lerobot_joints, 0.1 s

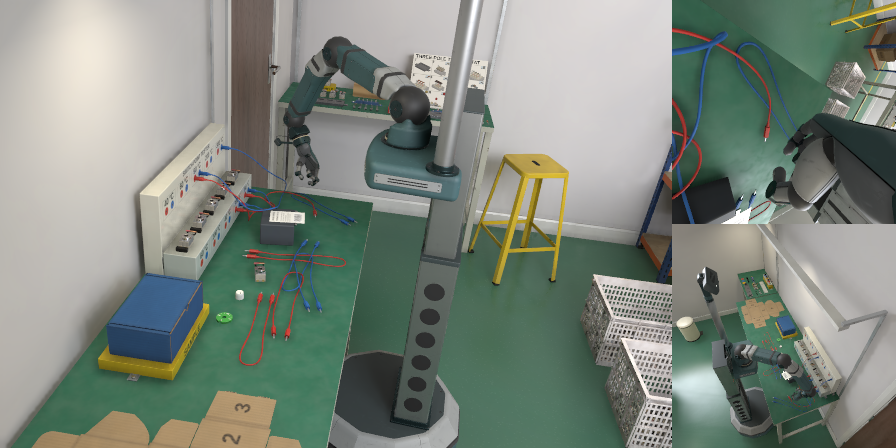R joints 39 71 78 69 77, 401 -232 917, -9 83 -55, -67 -46 -58, 12, tips 17 28 107, 17 66 108, 6 43 74. Torso joints 830. Base. Camera -49 1718 1824, 15 -87 -47, -97 -21 8
{"j1.pos": 39.3, "j2.pos": 70.6, "j3.pos": 78.2, "j4.pos": 69.1, "j5.pos": 77.2, "grip.pos": 12, "thumb_x.pos": 17.1, "thumb_y.pos": 28.0, "thumb_z.pos": 106.6, "index_x.pos": 17.3, "index_y.pos": 66.4, "index_z.pos": 107.8, "middle_x.pos": 5.8, "middle_y.pos": 43.0, "middle_z.pos": 73.9, "t1.pos": 830.3, "forward.pos": 0.0, "left.pos": 0.0, "turn_left.pos": 0.0}

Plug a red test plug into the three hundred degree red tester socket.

{"j1.pos": 39.4, "j2.pos": 71.1, "j3.pos": 77.9, "j4.pos": 69.7, "j5.pos": 80.7, "grip.pos": 12, "thumb_x.pos": 17.1, "thumb_y.pos": 28.2, "thumb_z.pos": 106.5, "index_x.pos": 17.2, "index_y.pos": 66.2, "index_z.pos": 107.7, "middle_x.pos": 5.8, "middle_y.pos": 42.9, "middle_z.pos": 73.6, "t1.pos": 830.2, "forward.pos": 0.0, "left.pos": 0.0, "turn_left.pos": 0.0}
